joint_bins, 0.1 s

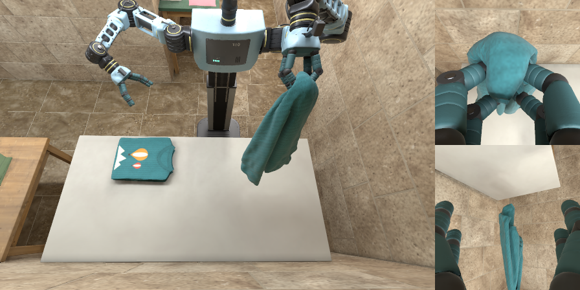R joints 88 130 -82 120 -40 78 18, 290 -404 472, 38 64 -66, -86 51 0, 112, tips 19 -66 131, 19 66 131, -19 66 131, -19 -66 131. L joints 137 32 -84 80 -96 90 -42, 545 142 823, 82 -1 -57, -1 -100 0, 1, tips 18 5 130, 19 -12 131, -19 -2 131, -19 6 131. Torso joints 894. Base. Camera 884 -81 1226, -40 4 -91, 1 100 3

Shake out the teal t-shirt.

128 129 128 128 128 128 127 255 128 128 128 128 128 128 128 128 128 128 128 128 118 135 125 143 129 127 136 0 128 128 128 128 128 128 128 128 128 128 128 128 128 128 128 128
